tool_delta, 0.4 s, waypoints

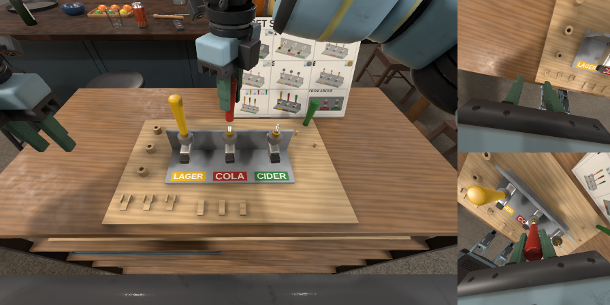R 2 218 312, 0 100 0, 57 0 83, 25. L -317 246 219, 0 100 0, 100 0 0, 40. Base. Head 0 51. Camera 437, 0 78 63, 100 0 0

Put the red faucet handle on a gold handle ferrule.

R499500503500500500475 L500500500500500500500 B499500500
